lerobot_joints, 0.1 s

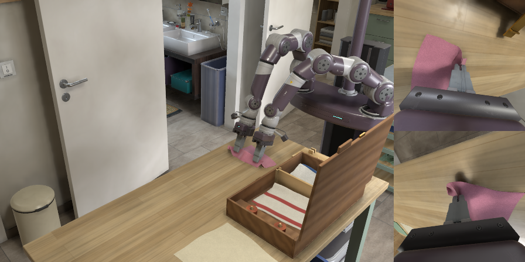R joints 2 20 54 81 35 1 -127, 509 -204 30, 39 0 -92, -92 0 -39, 2. L joints -38 54 9 85 -46 19 -10, 508 -93 26, 38 0 -92, 92 0 38, 3. Torso joints 768. Base. Camera 1706 781 953, -61 -64 -47, -72 69 0
{"right_j1.pos": 2.2, "right_j2.pos": 20.4, "right_j3.pos": 54.1, "right_j4.pos": 81.3, "right_j5.pos": 35.1, "right_j6.pos": 1.4, "right_j7.pos": -127.1, "right_grip.pos": 3, "left_j1.pos": -37.9, "left_j2.pos": 53.8, "left_j3.pos": 9.4, "left_j4.pos": 85.1, "left_j5.pos": -46.2, "left_j6.pos": 19.0, "left_j7.pos": -9.8, "left_grip.pos": 3, "t1.pos": 768.1, "forward.pos": 0.0, "left.pos": 0.0, "turn_left.pos": 0.0}

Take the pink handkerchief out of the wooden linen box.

{"right_j1.pos": 2.1, "right_j2.pos": 39.0, "right_j3.pos": 21.9, "right_j4.pos": 99.2, "right_j5.pos": 12.1, "right_j6.pos": 3.1, "right_j7.pos": -104.0, "right_grip.pos": 0, "left_j1.pos": -36.4, "left_j2.pos": 55.9, "left_j3.pos": 8.0, "left_j4.pos": 81.6, "left_j5.pos": -26.6, "left_j6.pos": 22.7, "left_j7.pos": -30.1, "left_grip.pos": 5, "t1.pos": 770.9, "forward.pos": 0.0, "left.pos": 0.0, "turn_left.pos": 0.0}
